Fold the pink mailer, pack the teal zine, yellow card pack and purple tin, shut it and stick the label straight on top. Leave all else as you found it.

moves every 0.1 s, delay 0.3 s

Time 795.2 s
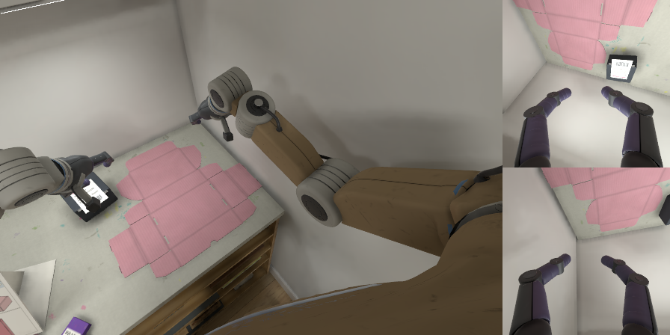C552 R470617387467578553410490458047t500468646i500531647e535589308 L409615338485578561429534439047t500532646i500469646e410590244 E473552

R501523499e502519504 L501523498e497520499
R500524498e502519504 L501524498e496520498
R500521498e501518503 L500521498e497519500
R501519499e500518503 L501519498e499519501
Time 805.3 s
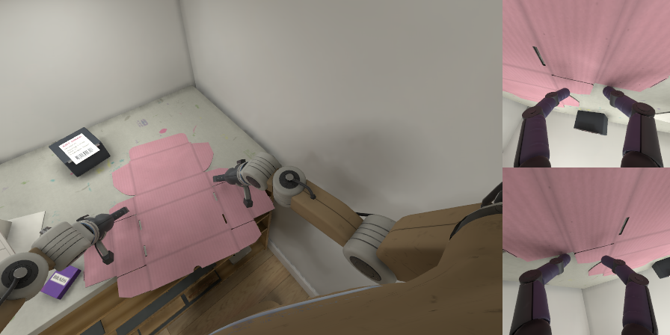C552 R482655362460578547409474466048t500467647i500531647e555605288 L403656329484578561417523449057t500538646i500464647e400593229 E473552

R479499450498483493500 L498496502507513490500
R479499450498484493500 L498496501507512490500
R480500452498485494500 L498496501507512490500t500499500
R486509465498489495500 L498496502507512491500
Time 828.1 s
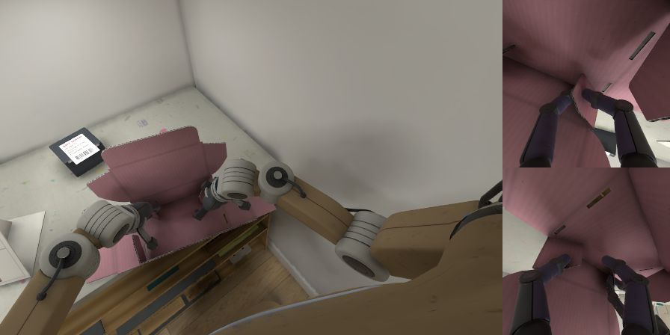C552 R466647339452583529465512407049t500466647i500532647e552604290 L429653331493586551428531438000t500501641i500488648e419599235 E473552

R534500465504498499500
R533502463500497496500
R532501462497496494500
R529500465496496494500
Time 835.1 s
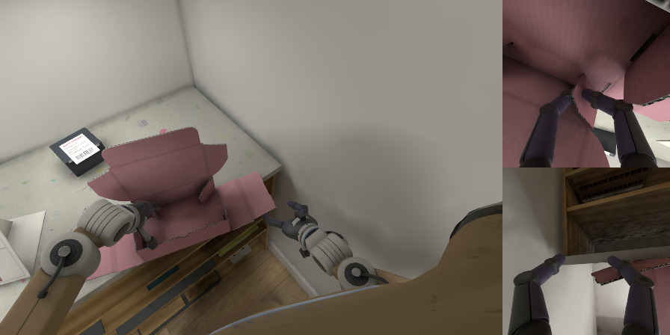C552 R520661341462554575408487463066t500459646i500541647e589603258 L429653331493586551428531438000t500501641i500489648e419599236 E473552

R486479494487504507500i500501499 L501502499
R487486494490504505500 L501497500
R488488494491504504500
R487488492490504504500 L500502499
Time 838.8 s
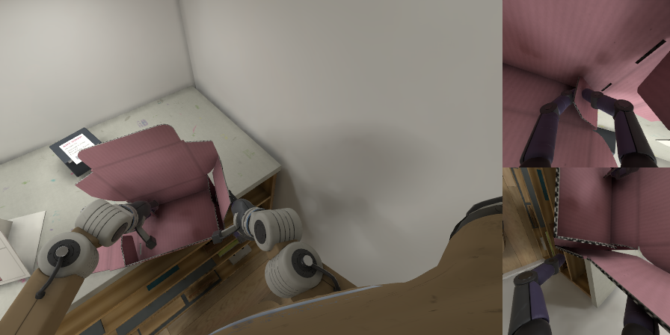C552 R485643326456574550469435569065t500459646i500541648e556607251 L428653332493585552428532438000t500501641i500489647e419599236 E473552

R519500505i500503499
R518500504
R516500503i500501499
R510500501
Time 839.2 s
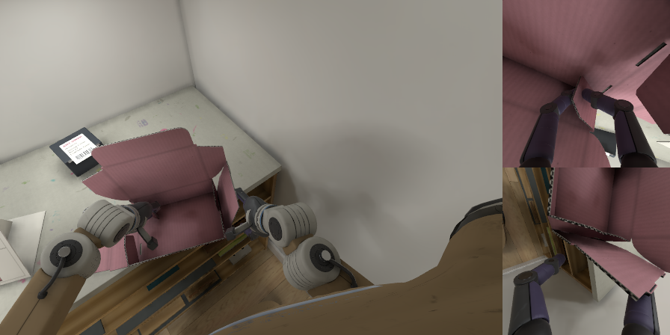C552 R492643328456575550468435569069t500459646i500545648e562607250 L429654331493586551428531438000t500501641i500489648e419599236 E473552

Ri500499499
Ri500498500
Ri500498500
Ri500497500
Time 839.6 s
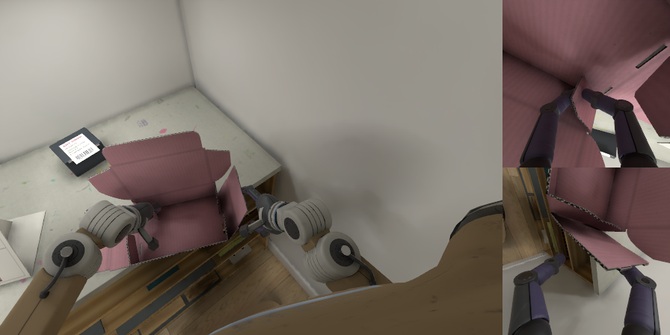C552 R498643330456575550467435569070t500459646i500545647e567607249 L430655331493586551428531438000t500501641i500489648e419599236 E473552

hold
R501499500i500497500
R501499501
hold
R500500500
hold
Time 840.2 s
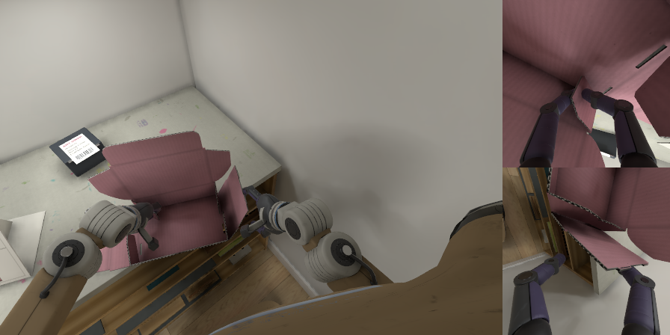C552 R498644330456575550467435568066t500459646i500541646e567607249 L430655331493586551428531438000t500501641i500489648e420599236 E473552

hold
L501503499
L501498500
R499499500 L501496501
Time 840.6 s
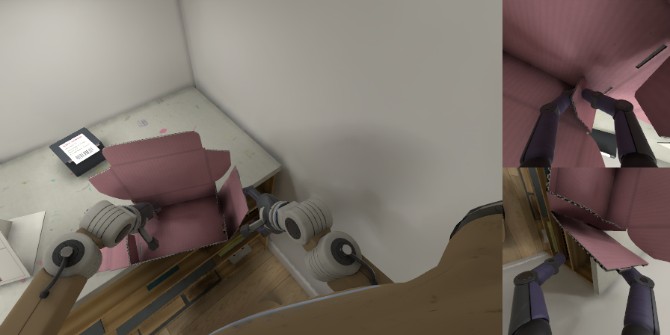C552 R498644330456575550467435568065t500459646i500541646e567607249 L430655331493586551428531438000t500501641i500489648e420599236 E473552

R497498500 L501497501
R492497498
R486495496
R483496494
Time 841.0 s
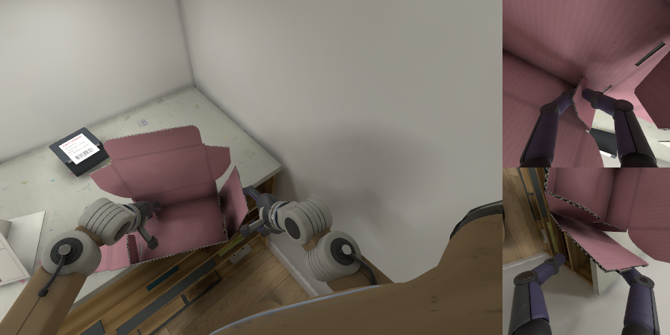C552 R498644330456575550467435569065t500459646i500541646e567607248 L430653331493586550427530438000t500501641i500490648e420599236 E473552

R484497492
R489498494i500501500 L501506499
R495499497 L501514498
L500515497
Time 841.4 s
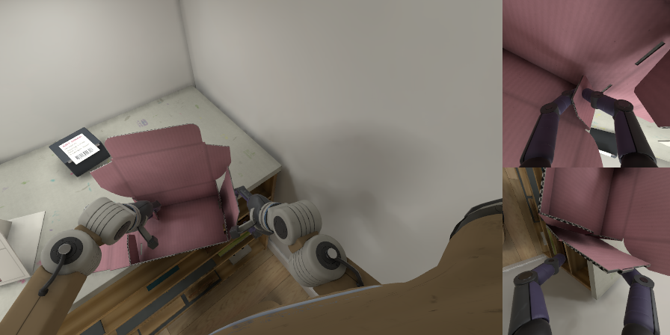C552 R492643328456575550467435568065t500459646i500540646e563607250 L430653331493587550427530438000t500501641i500490648e420599236 E473552

L500513497
hold
hold
hold
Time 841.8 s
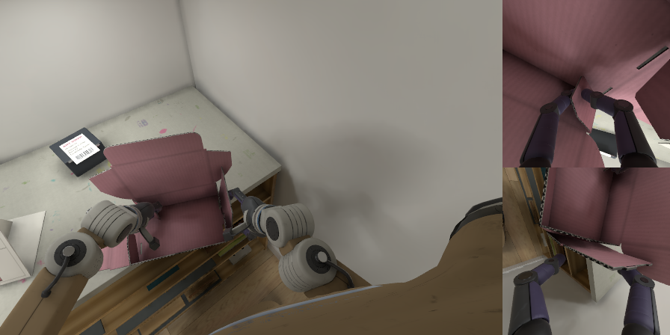C552 R490642328456575550467435568066t500459646i500541646e561608252 L430655332493586551428531438000t500500640i500489648e419599237 E473552

Re506501507
Re509502510
L500512498
hold
Ri500500501
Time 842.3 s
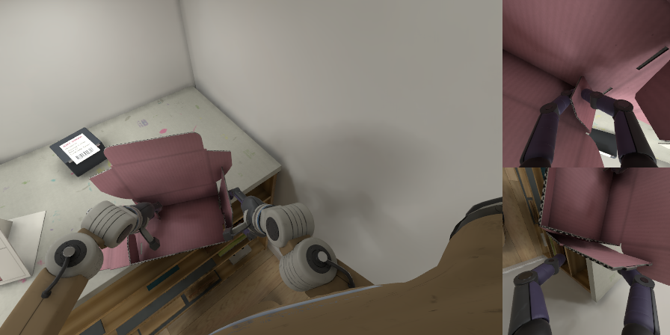C552 R490642328456575550467435568066t500459646i500541646e562608253 L430655332493585551428531438000t500500640i500489648e420599236 E473552

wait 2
R499498489498501501500 L501512498
R497497479496502502500 L502512498
R494497474495503503500 L502512498
R492497476494505504500
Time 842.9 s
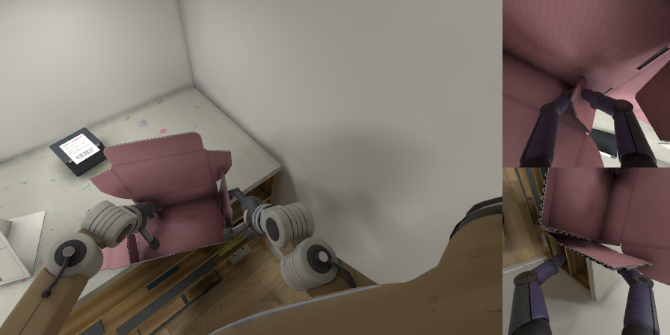C552 R490642328456575550467435568066t500459646i500541647e563608254 L430655332493586551428531438000t500500640i500489648e419599236 E473552

R489497482493508506500i500499499
R487497490493509507500
R490499500496505505500
R493501507500501502500
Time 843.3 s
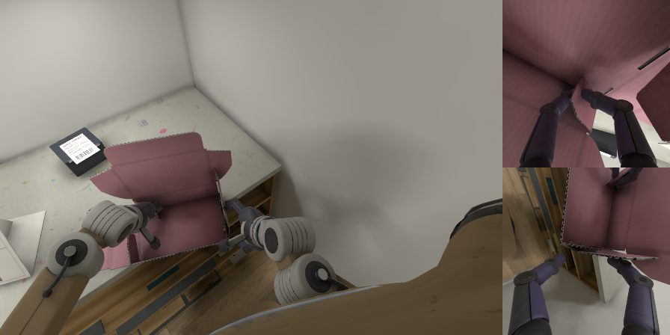C552 R488641318455576547474438574066t500459646i500542647e561607248 L430655332493585551428531438000t500500640i500489648e420599237 E473552

R495502512503499501500i500499500
R495502514503498500500 L501511498
R496502514504497498500 L501508499
R496503514504495497500 L501505500
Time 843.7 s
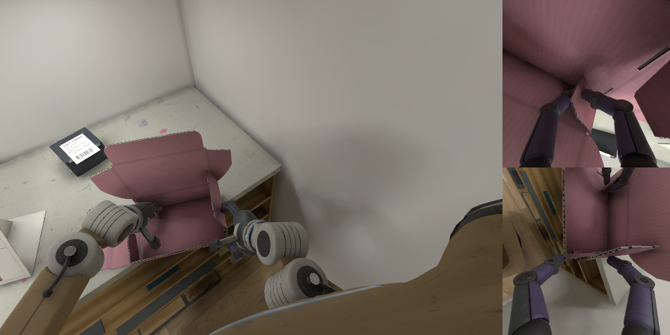C552 R484641317454575547485441579066t500458646i500541646e557606247 L430655332493585551428531438000t500500640i500489648e420599237 E473552

R497502514504493496500 L501505500
R498501515504492496500t500502500i500500501
R499500515504492496500t500503500i500500501
R499499514503492496500
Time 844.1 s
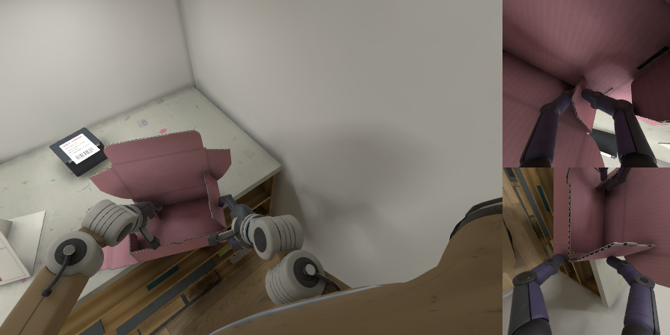C552 R483642323453574549481437575067t500457646i500540646e558607250 L430655332493586551428531438000t500501641i500489648e420599237 E473552

R498499514503492496500
R498500513503492496500t500504500
L503509497
R498501500 L503512496
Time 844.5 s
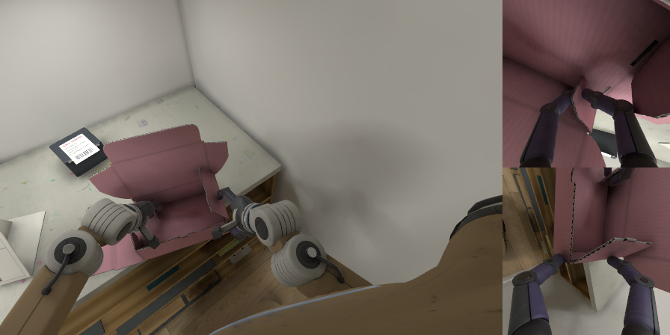C552 R483642328453574548469436570067t500457646i500541647e559608256 L430655332493586550428530438000t500501641i500489648e420599237 E473552

hold
Ri500498500 L503512496
Rt500504499i500492499
Rt500506499i500490499
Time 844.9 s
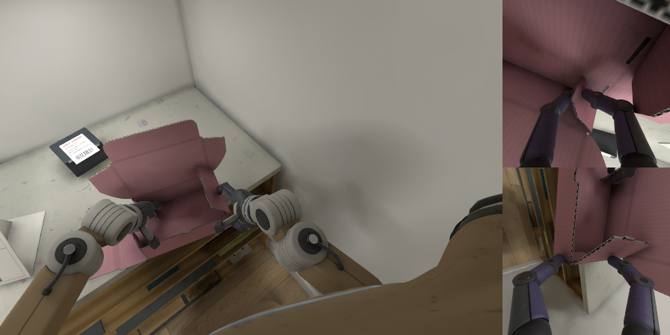C552 R483643331453575546463435567068t500458646i500542647e559609258 L430655332493586551428531438000t500500641i500489648e420599237 E473552

R497501499501498499500
R493504497503498496500t500505500 L503512497
R490507494504497492500 L502512498
R490509495501495487500t500502501i500494500 L502512499
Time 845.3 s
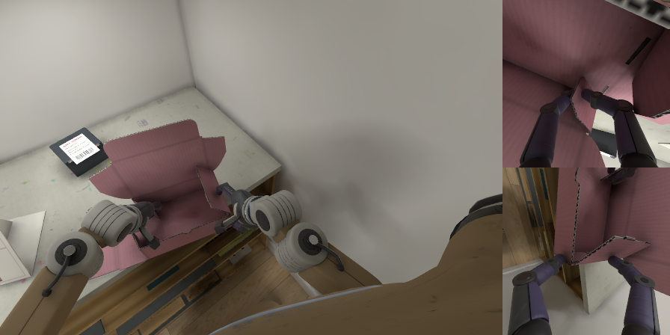C552 R483643331453575547463435566066t500459645i500543647e559609258 L430655332493586551428531438000t500500641i500489648e420599237 E473552

R491509498498493483500i500495500
R492509501494493482500t500498500i500497500 L502512498
R494509503492493483500i500498500
R496508504489494485500
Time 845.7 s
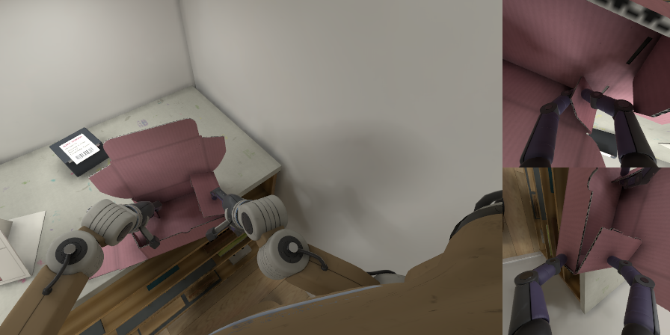C552 R480645330460579547452439563063t500462646i500541646e557609266 L430655333493586551428531438000t500500641i500489648e419599237 E473552

R498508504488496488500t500499500i500498500
R499506503491498493500
R501503501496499497500
Rt500501500
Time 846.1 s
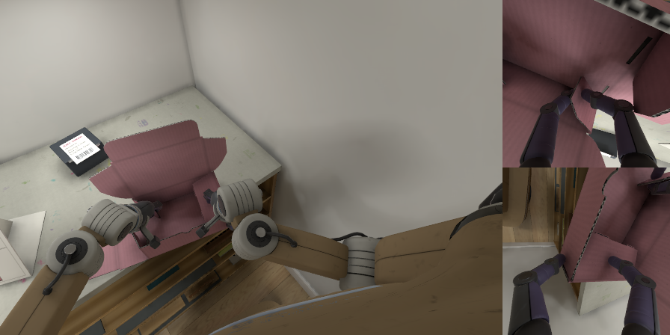C552 R478649330475591534435458563066t500459646i500543646e549607282 L430655333493586551428531438000t500500640i500489648e420599237 E473552

Rt500502500i500494501
R502502501499499499500t500504500i500492500
R504503501499495497500
R507504501499490496500t500503500
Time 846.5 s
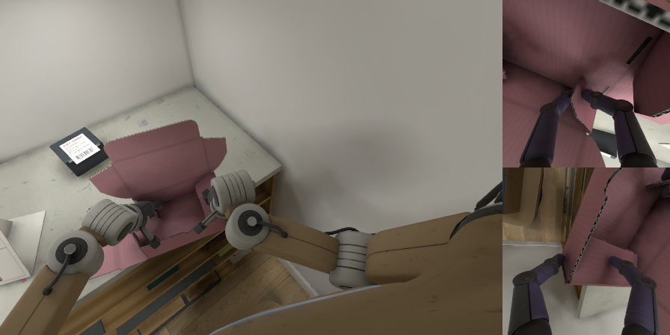C552 R478650330478593529432464564068t500459646i500543646e545605283 L430655333493586551428531438000t500500640i500488648e420599237 E473552

R509504501499488495500t500501500i500494500
R510504500498488495500i500496500
R510504501499489495500t500499500
R508503503500490496500i500496500
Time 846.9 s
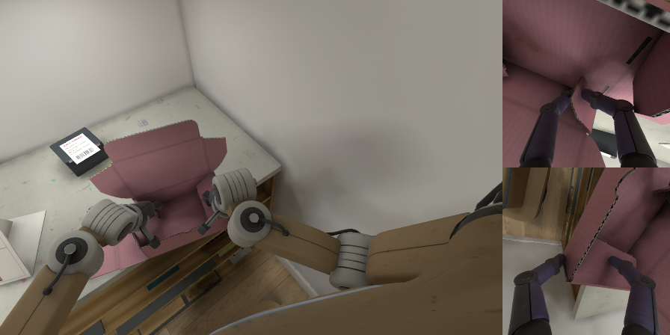C552 R479650330479594526425467557065t500461646i500542646e545606283 L430655333493586551428531438000t500500640i500488648e420599237 E473552

R504502506501492497500t500498500i500497500
R501501508502493498500i500496500
R501501507503493498500
R501500504i500496501
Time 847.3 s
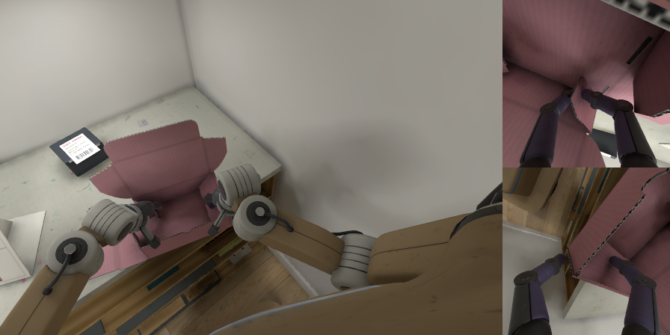C552 R482651331480595523415472545067t500460646i500544646e546606282 L430655333493586551428531438000t500500640i500488648e420599237 E473552

Ri500496501
R501499500500500500500i500496501 L501499500500500500500
R501500500
Ri500496500
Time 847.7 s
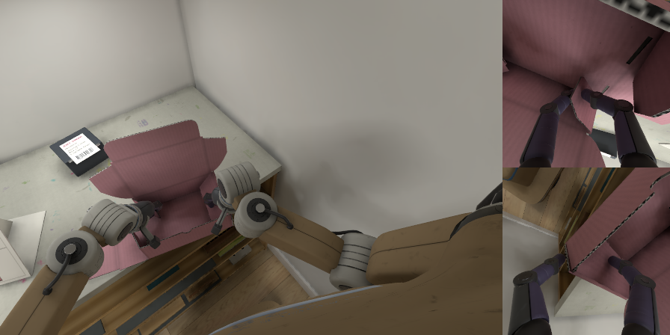C552 R482651333480595524411472537067t500459646i500542646e546606282 L430655333493586551428531438000t500500640i500488648e420599237 E473552

hold
Ri500497500
hold
hold
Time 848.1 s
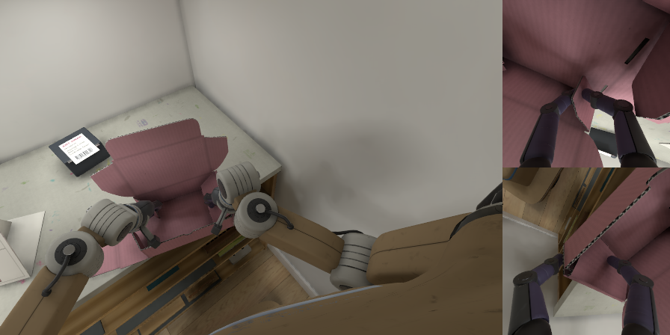C552 R482651332480595524411472537065t500459646i500541647e546606281 L430654332493585552428532438000t500501641i500489648e420599236 E473552

R502499500501497499500 L500506497498501501500
R502499501504493498500 L499513495497501501500
R502500502506490497500 L499513495497501501500
R501499504507487496500 L499513495
R500499505507485496500i500496499
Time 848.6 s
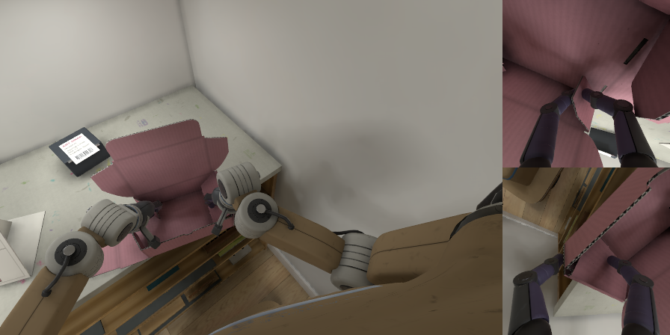C552 R482651332480595524411472535066t500459646i500541647e547606281 L430655332493586551428531438000t500500641i500489648e420599236 E473552

R499499504507485496500
R499498504508485496500
R500498505508485496500i500498500
R500498504507486497500i500499500
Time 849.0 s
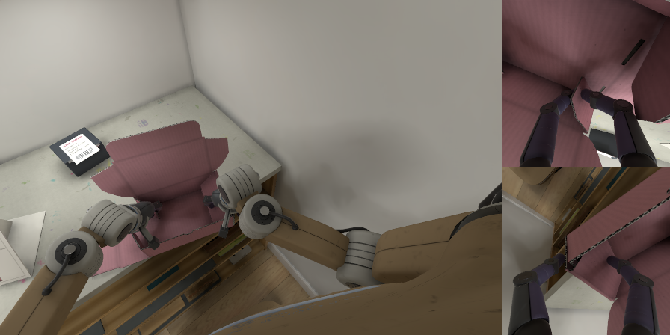C552 R482651334480593530404475515065t500459646i500540647e549606283 L430655332493586551427531439000t500499640i500488648e420599237 E473552

R500499504507485497500
R500499504508485496500i500500501
R500498504508485496500
R500498505507486496500i500501500
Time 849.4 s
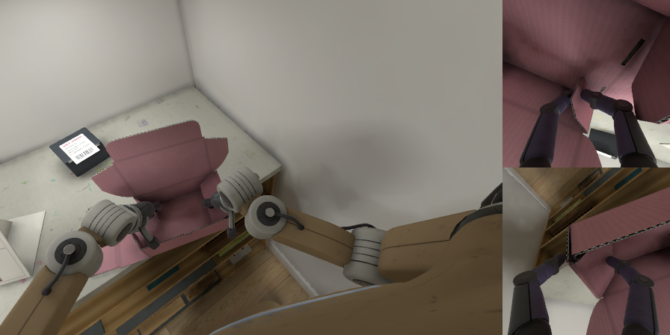C552 R481651336478591536402480491063t500459646i500539646e553606285 L430655332493586551427531438000t500499640i500488648e420599237 E473552

R500499504507486497500
R500499503506490498500
R500499501503495499500
hold
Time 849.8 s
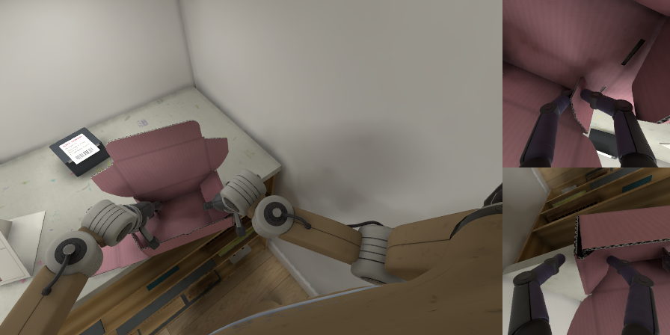C552 R481650338475588541406488468065t500459646i500540647e556606286 L430655332493586551427531438000t500499640i500488648e420599237 E473552

hold
R499503505501497498500t500505500
R498508510502494496500i500500501 L500511496i500544470
R496510512t500505500 L500508497
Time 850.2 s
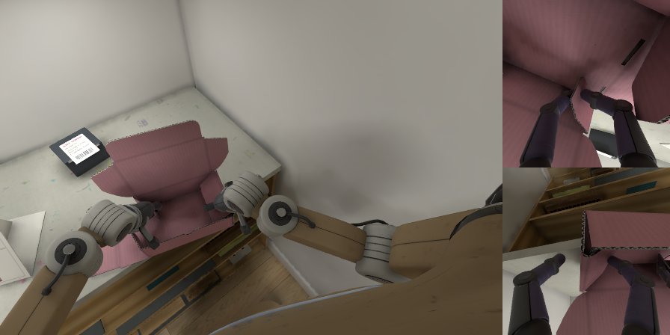C552 R481650339473586543409492459066t500459646i500541646e558606287 L430655332493586551428531438000t500499640i500488648e420599237 E473552

R496509511t500505500i500499500 L500505497
R498505507t500505500i500499500 L500504497
R500501502501500500500t500505500i500499500
Rt500505500i500499500
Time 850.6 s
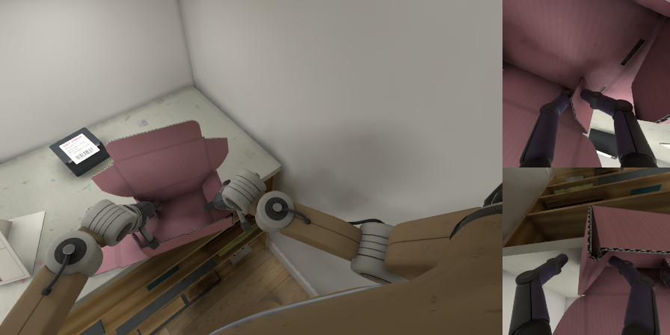C552 R479653343473586543412495454063t500464646i500544647e555606287 L430655332493586551427531438000t500499640i500489648e420599237 E473552

Rt500505500i500499500
Rt500505500i500499500 Lt500484491
Rt500505500i500499500
Rt500505500
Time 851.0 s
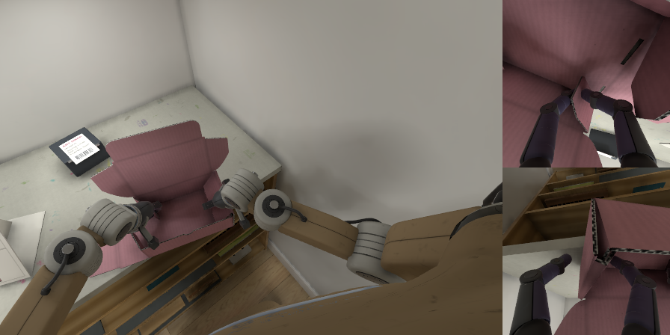C552 R479654344473586543412496454059t500470646i500545646e555606287 L430655332493586550427530438000t500499640i500489648e420599236 E473552

Rt500505500i500499500
Rt500505500
Rt500505500
R500500500t500505500i500499500
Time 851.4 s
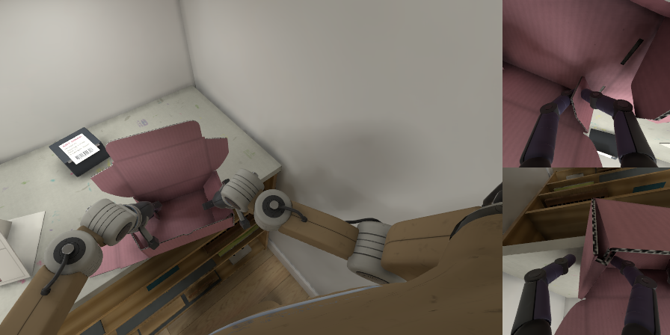C552 R479654344473586543412496454053t500476646i500546646e555606287 L430655332493586550427530438000t500499640i500489648e420599236 E473552

Rt500505500
Rt500505500
R501500499t500505500i500499500
Rt500505500
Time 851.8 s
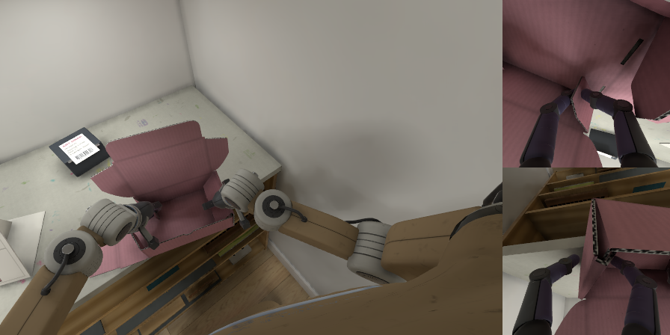C552 R479655344473586543412496454047t500482646i500546646e555606287 L430655332493586550427530438000t500499640i500489648e420599236 E473552

Rt500504498i500491500
Rt500514493i500472497
R501500500t500523487i500457490
Rt500525485i500459488
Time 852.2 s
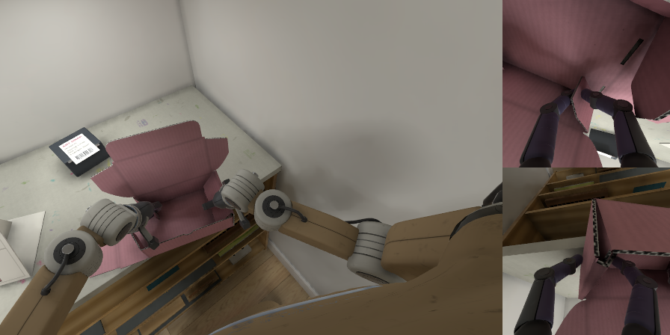C552 R479655344473586543411496454042t500488646i500547646e555606287 L430655332493586550427530438000t500499640i500489648e420599236 E473552

R499498499t500525485i500470488
Rt500527486i500479492
R498497499
hold
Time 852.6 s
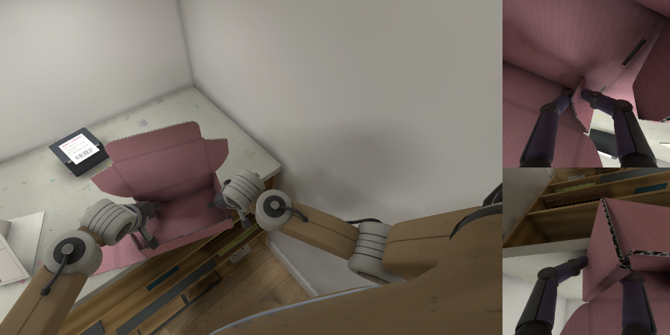C552 R480656344474586543411496454003t500498641i500518642e555606287 L430655332493586550427530438000t500499640i500489648e420599236 E473552

Ri500475489
hold
hold
R499500499500500500500t500518489i500480492 L500503498t500491495i500524488
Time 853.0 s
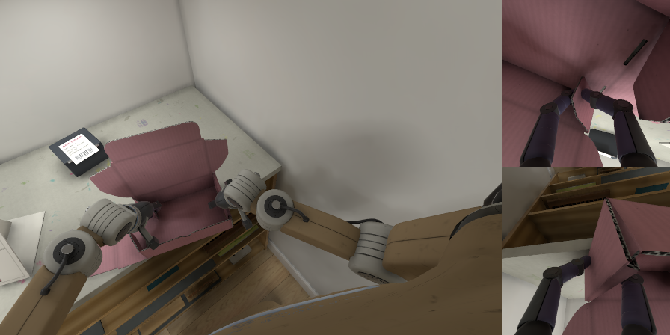C552 R481656345474586543411496454003t500501643i500521644e555606287 L429655332493586550427530438000t500499641i500489648e419599236 E473552

R501502499t500515491i500485494 L500501498t500501500i500501500
Rt500513493i500487496 L500500498t500502500i500498500
Rt500511494i500488496 L500500498500500500500t500504500i500497499
R500501498t500509495i500490497 Lt500512502i500493498
Rt500509496i500491498 L500496498t500517504
L503478493t500514504i500496499
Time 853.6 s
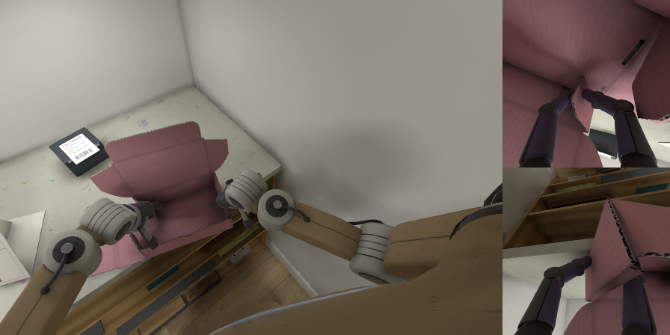C552 R481656345474586543411496454003t500502643i500522644e556606286 L430655331493587549427529438000t500501641i500486649e420598236 E473552

Ri500491498 L506460489501501500500t500507503i500500499
Ri500492498 L511457491504504502500i500501500
L517465497507507503500t500501501i500501500
Rt500508496 L521478503508509504500t500499500i500501500
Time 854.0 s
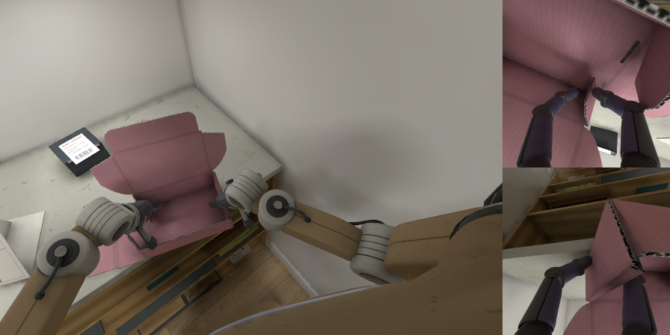C552 R482656344474586543411496454004t500503643i500523644e556606286 L431649329493586550427530438021t500518645i500480647e420599235 E473552

Rt500507496 L522490509508511504500t500499500
L522495511508512503500
L522496511508512503500
L522497510509512502500
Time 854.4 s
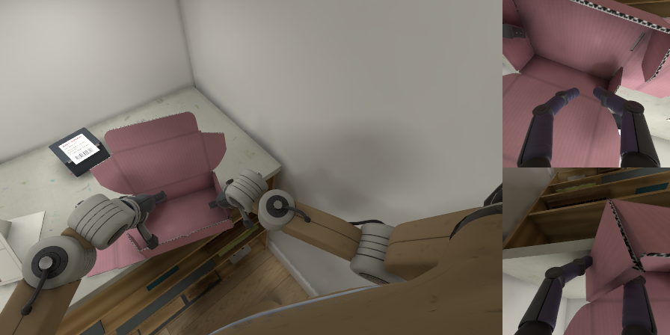C552 R482656345474586543411496454004t500503643i500524645e556606286 L439637330496580560418532452020t500518646i500482647e418600233 E473552

L522497510509514500500
L519497509508515498500
L517497508507514497500
L516497508507514497500
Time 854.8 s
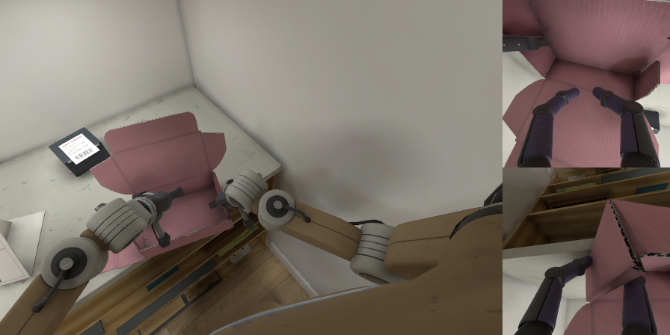C552 R482656345474586543411496454004t500503643i500524645e556606286 L448636335503573568411533469020t500518646i500482647e416598234 E473552

L516497508507514497500
L515497508507514497500
L515496508507514497500
L515497507507514497500
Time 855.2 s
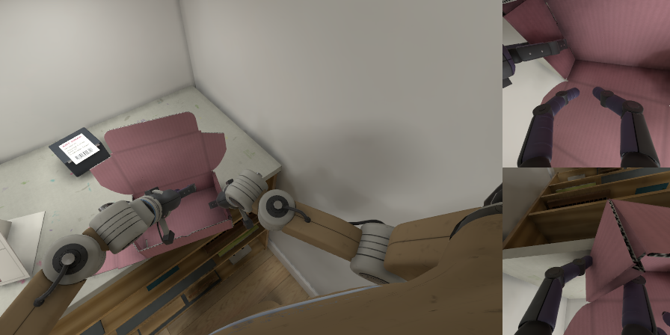C552 R482656345474586543411496454004t500503643i500524645e556606286 L457635340523564573408539494020t500518646i500482647e415597236 E473552

L516497508507514497500
L518497510508515498500
L520497511509516499500
L521497511509515499500
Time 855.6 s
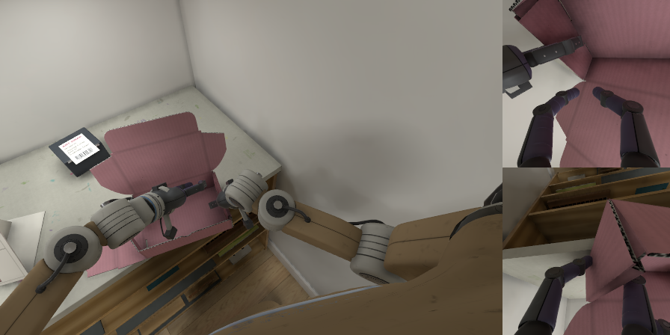C552 R482656345474586543411496454004t500503643i500524645e556606286 L463634343538557573410542515020t500518646i500482647e414596238 E473552

L520498511509514499500
Rt500506497 L516505508508511500500
L511512504505507500500
L505514501
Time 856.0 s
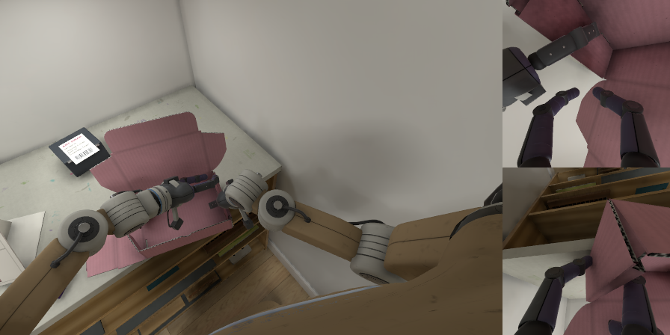C552 R482656344474586543411496454004t500503643i500524645e556606286 L472633348555546569417540539020t500518646i500482647e416591245 E473552

L501513500
Rt500508497i500488497 L499511499500499501500
L499510498
L500511497500498501500t500502501
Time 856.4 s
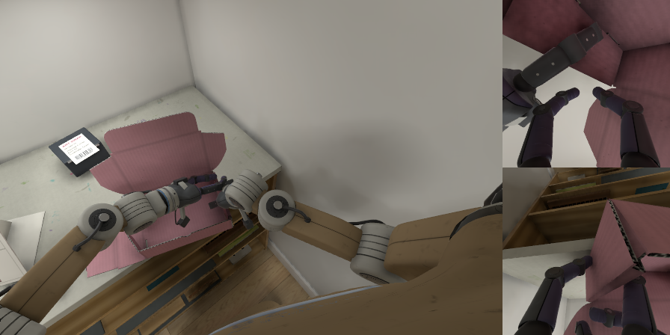C552 R482656344474586543411496454004t500503643i500524645e556606286 L476639350561542567421538549020t500518646i500482647e423587253 E473552

L501514496499498502500
L501516495498498502500t500506503
L501518494497498501500t500508503
L501518493497498501500t500511504
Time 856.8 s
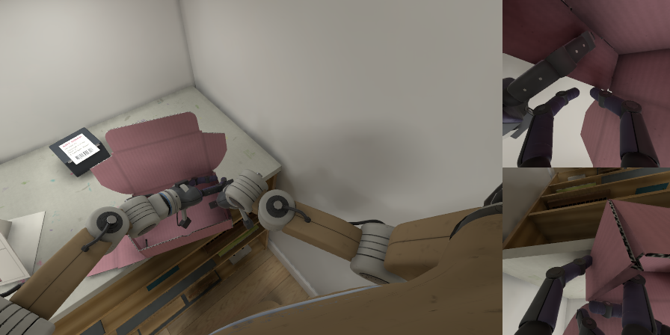C552 R482656345474586543411496454004t500503644i500524645e556606286 L476641352559541570419535548014t500513644i500482647e425587253 E473552

L501517492496498501500t500514505
Lt500516506
Lt500517506
Lt500519507
